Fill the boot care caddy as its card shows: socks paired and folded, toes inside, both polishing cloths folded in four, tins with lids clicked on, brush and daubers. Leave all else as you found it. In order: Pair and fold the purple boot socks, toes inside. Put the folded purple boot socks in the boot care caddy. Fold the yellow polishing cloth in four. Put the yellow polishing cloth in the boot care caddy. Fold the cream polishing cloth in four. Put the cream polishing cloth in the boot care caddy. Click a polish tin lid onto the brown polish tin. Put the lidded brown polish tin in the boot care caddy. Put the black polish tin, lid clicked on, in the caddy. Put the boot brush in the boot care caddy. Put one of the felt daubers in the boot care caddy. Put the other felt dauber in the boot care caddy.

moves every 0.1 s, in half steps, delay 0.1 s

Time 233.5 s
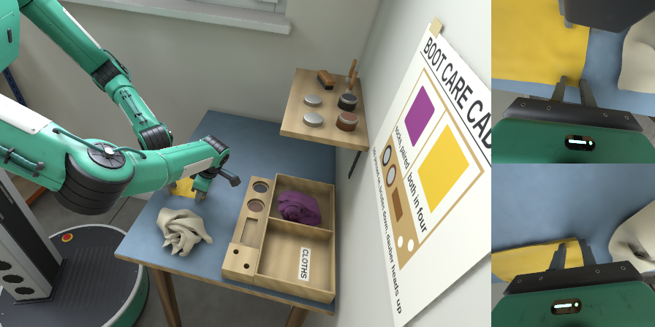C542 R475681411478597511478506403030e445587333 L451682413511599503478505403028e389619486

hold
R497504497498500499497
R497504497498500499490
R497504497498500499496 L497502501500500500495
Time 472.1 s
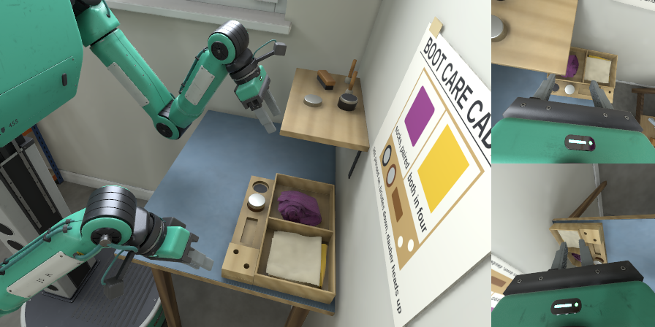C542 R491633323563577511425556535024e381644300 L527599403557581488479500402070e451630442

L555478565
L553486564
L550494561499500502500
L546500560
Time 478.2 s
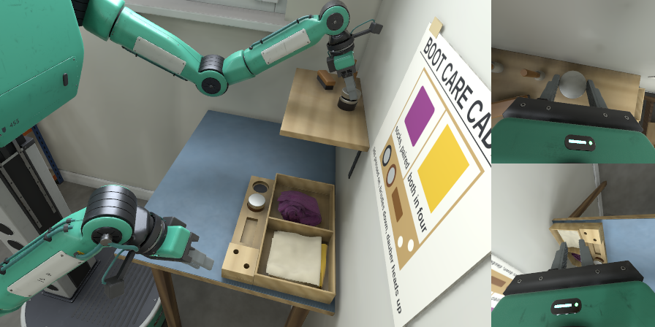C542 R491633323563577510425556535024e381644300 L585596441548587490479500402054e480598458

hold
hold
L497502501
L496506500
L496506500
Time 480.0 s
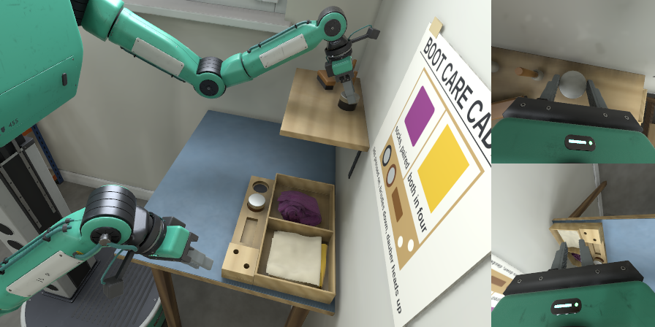C542 R491633323563577510425556535024e381643300 L585600441549586489479500402054e479600458

L497522501
L497524501
hold
L498524499
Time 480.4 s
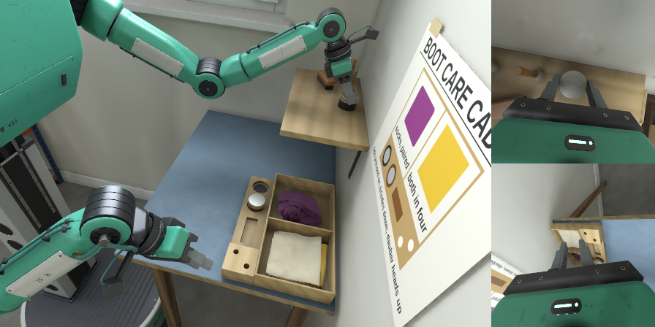C542 R491633323563577510425556535024e381643300 L585600441550586489479500402054e479601458

L498526499
hold
hold
hold
L494498498
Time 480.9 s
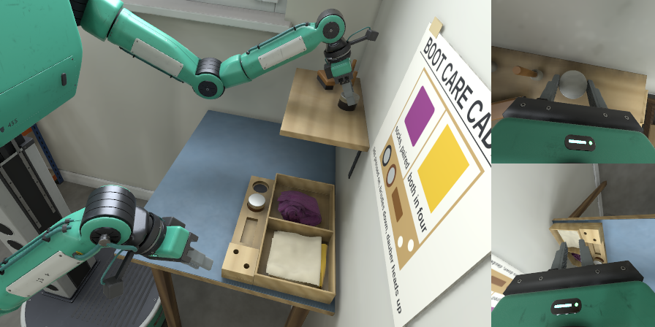C542 R491633323563577510425556535024e381643300 L585601441550586489479500402054e479601458

L487478495
L466468487499500497500
L439470480
L424482474500500496500
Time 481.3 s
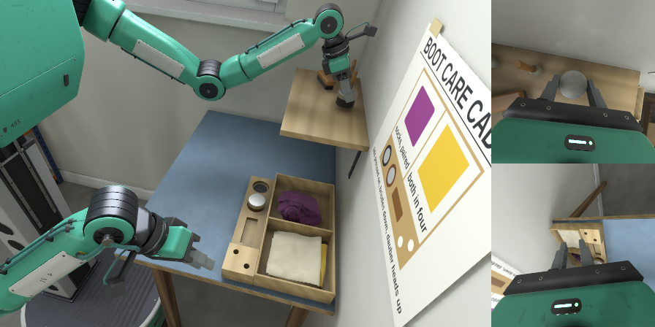C542 R491633323563577510425556535024e381644300 L582598440549586489479500402054e478602458

L422490473500502496500
L426496475500502496500
L430498476500500496500
L429500478498500495500
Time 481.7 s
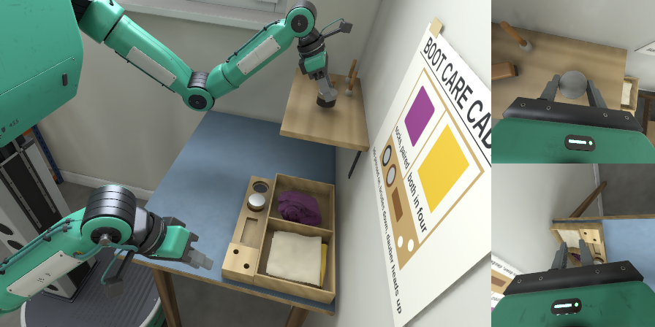C542 R491633323563577510425556535024e381644300 L566595434553584489478500402054e471612458

L429498480
L429498480499500497500
L429500478500500496500
L427500479500500496500
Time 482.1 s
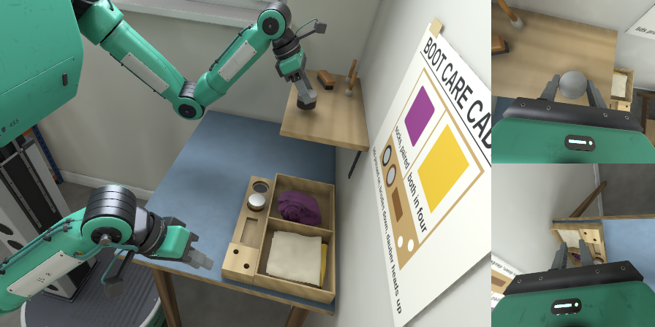C542 R491633323563577510425556535024e381644300 L549596429556582488478500402054e463621457

L426502481500500496500
L425504483500500496500
L425508483499500497500
L433514486499500497500
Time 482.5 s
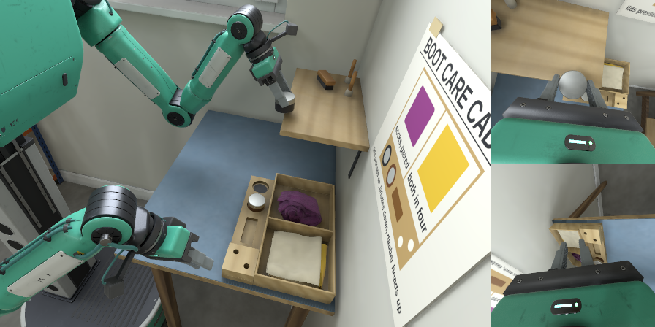C542 R491633323563577510425556535024e381644300 L533597425559580487478500402054e454628456

L444526490
L456546492
L466566494501500503500
L479572499500500504500
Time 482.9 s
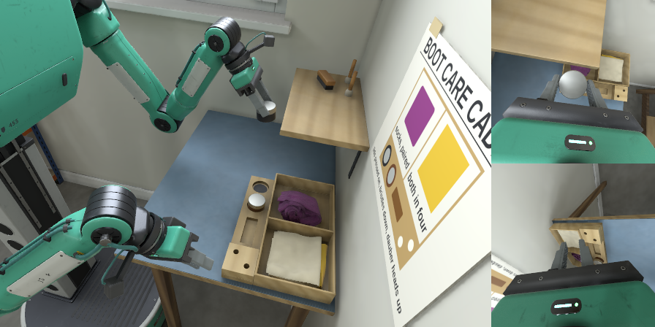C542 R491633323563577510425556535024e381643300 L522605422559579487478500402054e443635457

L489572500502500507500
L496572500501500509500
L498574499501500509500
L498572499502500507500
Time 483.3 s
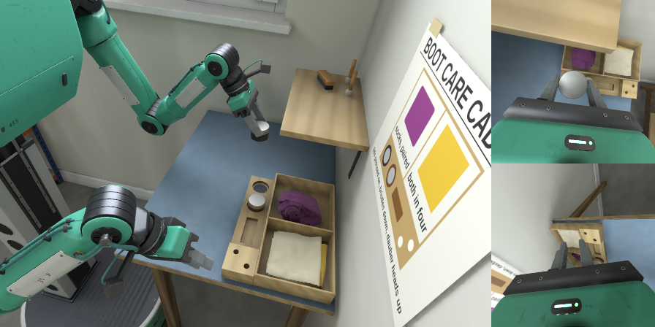C542 R491633323563577510425556535024e381643300 L520622422555583488478500402054e432641459

L498572499502500507500
L503570499
L507570498501500503500
L511568498501500503500
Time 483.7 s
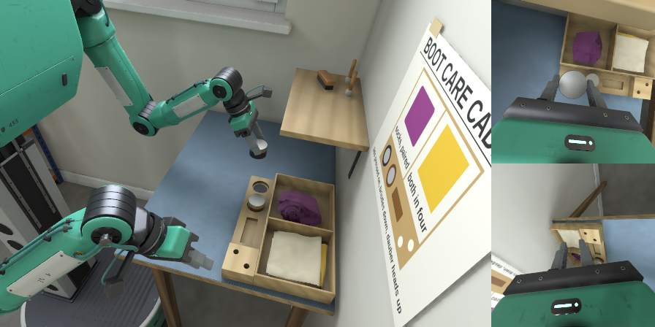C542 R491633323563577510425556535024e381643300 L521636422551585488478500402054e424643461

L513568499501500503500
L514568497
L512568496499500502500
L511570498
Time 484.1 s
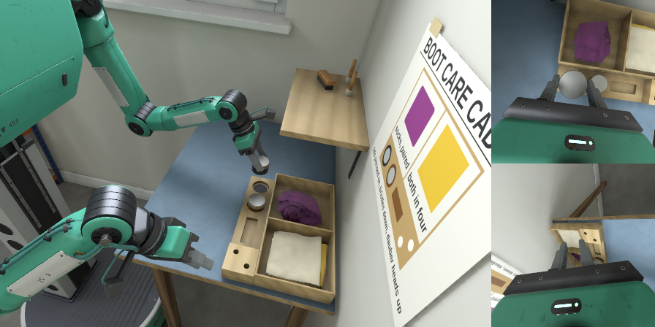C542 R491633323563577510425556535024e381643300 L524652421549586489478500402054e420644462

L509566499
L507550498
L504534500
L500516500
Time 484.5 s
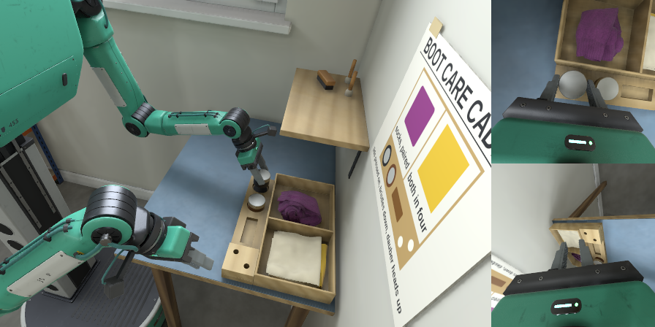C542 R491633323563577510425556535024e381644300 L527667420549587489478500402054e418645461

L498504499
hold
hold
hold
L498502499
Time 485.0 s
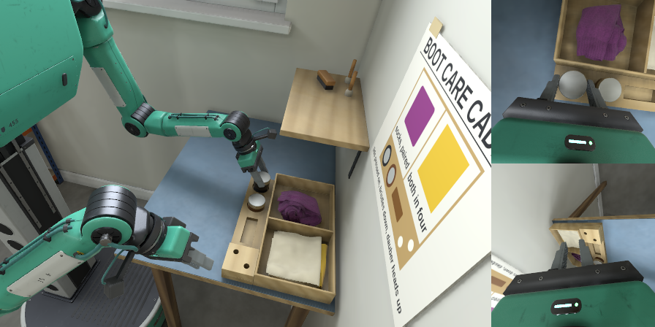C542 R491633323563577510425556535024e381644300 L527669420549587489478500402054e418645461

L498506499501500498500
L496508499
L497508501
L497508501
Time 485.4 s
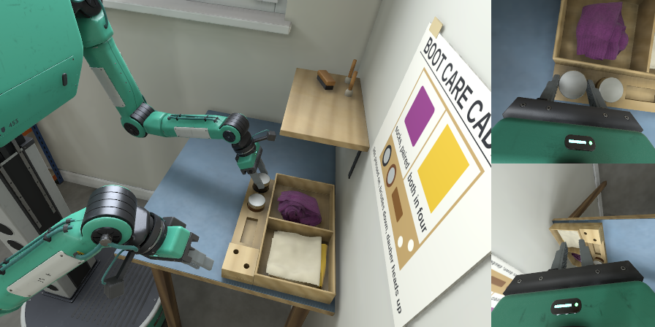C542 R491633323563577510425556535024e381644300 L527671420549586489478500402054e417645461

L497510501
L498510499
L500508500
L500506500
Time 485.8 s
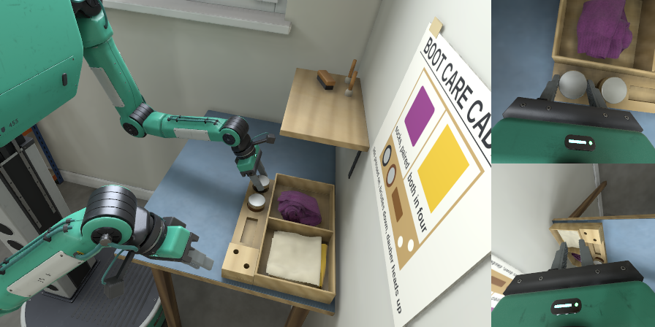C542 R491633323563577510425556535024e381644300 L527673420549586489478500402054e416646461

L497506501
hold
L497498501
hold
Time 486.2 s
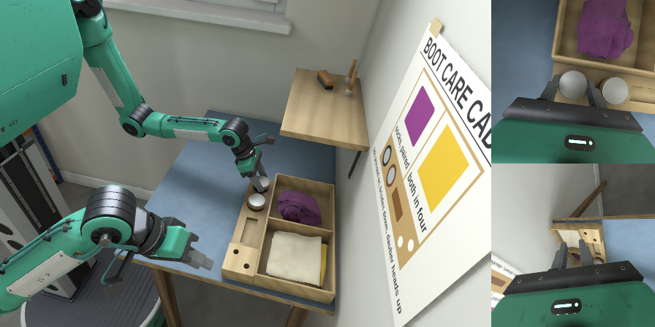C542 R491633323563577510425556535024e381643300 L527674420550586489478500402054e416646461

hold
hold
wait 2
L498498499500500500514
hold
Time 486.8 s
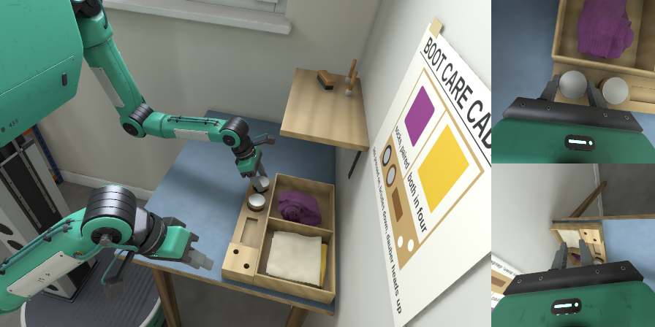C542 R491633323563577510425556535024e381644300 L527674420549586489478500402054e416646461

hold
L497498501
hold
L499496502
L500492500
L497476501
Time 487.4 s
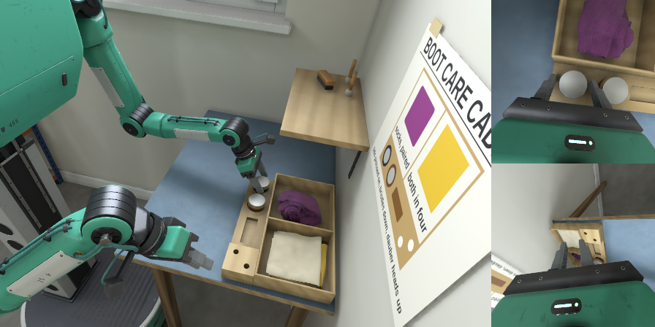C542 R491633323563577510425556535024e381644300 L527674420549586489478500402068e416646461

L494460500
L496468500
L497486501
hold
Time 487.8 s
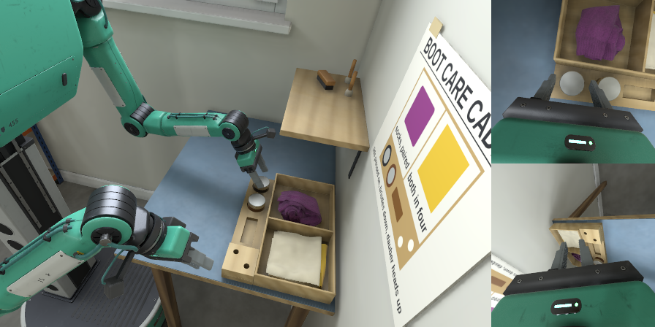C542 R491633323563577510425556535024e381643300 L527668420549586489478500402068e417645461

hold
L496480500500500500503
L491458501500500500506
L486440503
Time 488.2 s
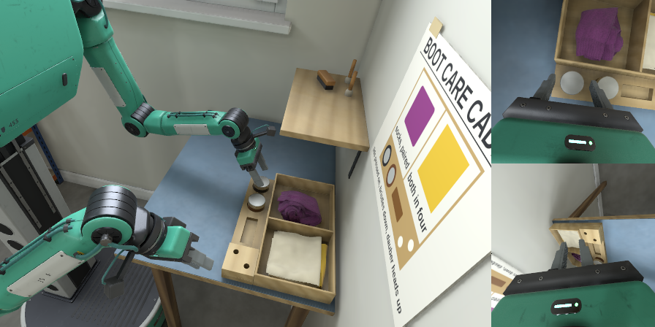C542 R491633323563577510425556535024e381644300 L526665420549586489478500402074e417645461

L485428505501500503505
L485422505500500500500
L485422505499500497504
L484424509
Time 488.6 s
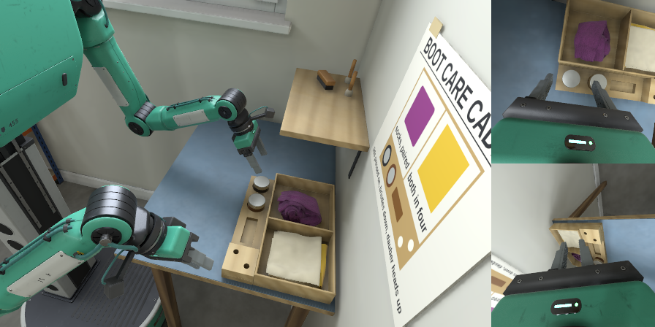C542 R491633323563577510425556535024e381643300 L523649421549586489478500402083e420644462

L486422510501500498504
L491422507500500496500
L493424508500500496505
L498422510500498496500
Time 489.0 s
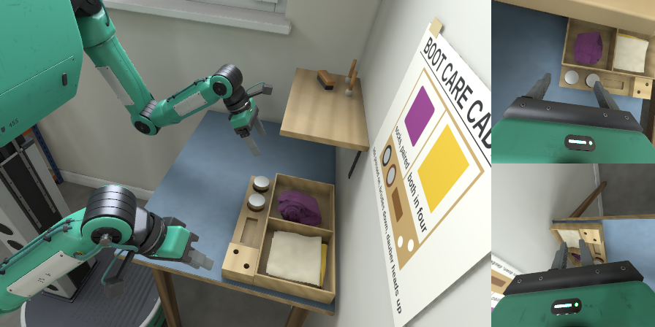C542 R491633323563577510425556535024e381643300 L521633423551585489478500402092e425643462

L504418512498496495504
L508418518498496493500
L509420522499498491504
L510428525498498493500
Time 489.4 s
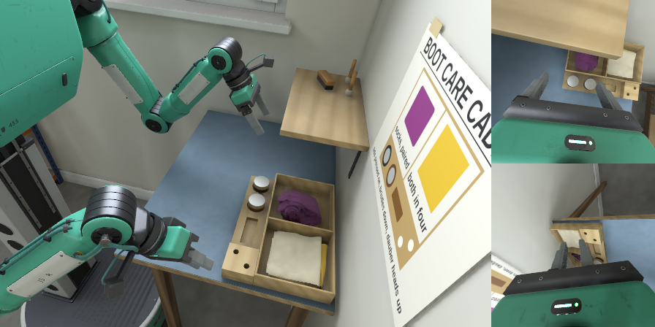C542 R491633323563577510425556535024e381643300 L522617426555583489480500402096e435639461

L513438528498496493505
L521448536500494496500
L530452541500492500504
L541456545500490500500
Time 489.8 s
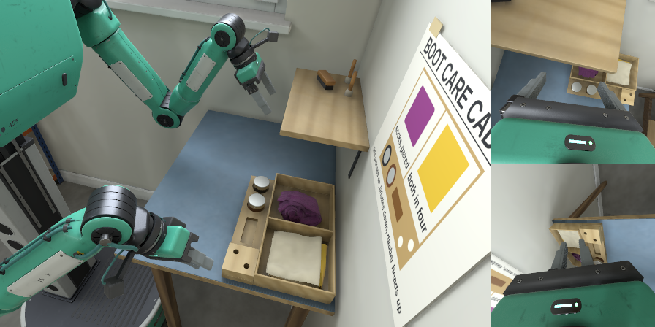C542 R491633323563577510425556535024e381644300 L526602433559580491484500401109e444635462

L550460550500490500500
L556466555500490500500
L558470556501490498500
L557478553501490498500
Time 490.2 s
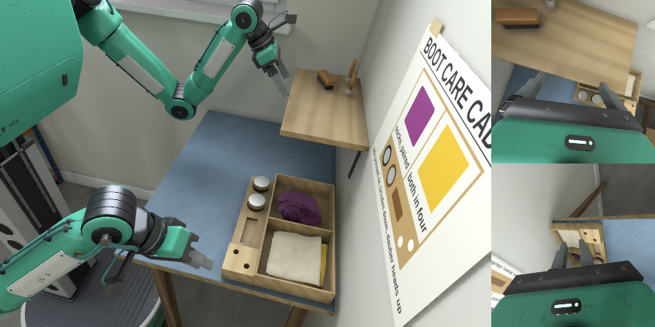C542 R491633323563577510425556535024e381644300 L538594445559580495491500400109e454627465

L555486553500490500500
L555492553501490503500
L553496552500490504500
L553496554500488506500
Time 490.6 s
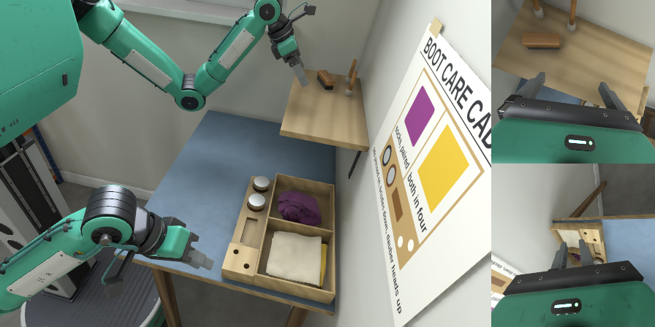C542 R491633323563577510425556535024e381644300 L549592455558581499498500400109e461620469

L553496554500488506500
L554496550500488504500
L554498550500488504500
L553506547500490506500
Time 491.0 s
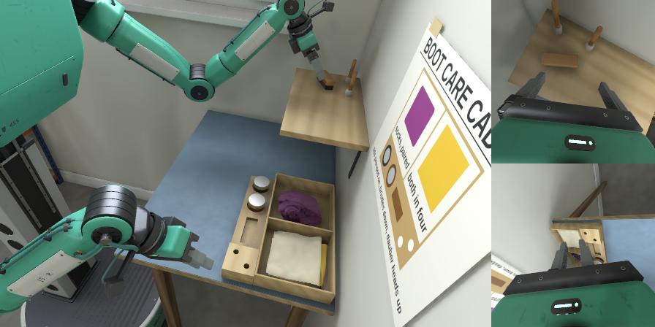C542 R491633323563577510425556535024e381644300 L564592468554584504508500400109e468612472

L549512540500492506500
L538514529500492504500
L525514520
L512508509500498500500
